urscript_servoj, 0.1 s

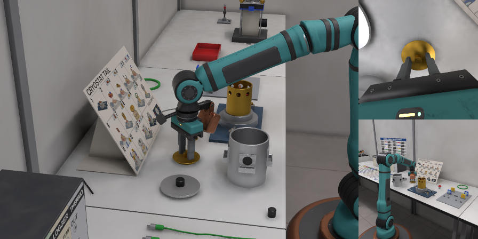R joints 3 4 107 0 68 153, 679 -36 16, 0 -1 -100, 41 -91 1, 36. Camera 953 1374 827, -16 -89 -44, -99 17 1
servoj([0.0553, 0.0757, 1.8742, -0.0065, 1.1875, 2.6654])
rq_move(171)

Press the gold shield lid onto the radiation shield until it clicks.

servoj([0.0554, 0.0777, 1.8723, -0.0063, 1.1885, 2.6652])
rq_move(255)
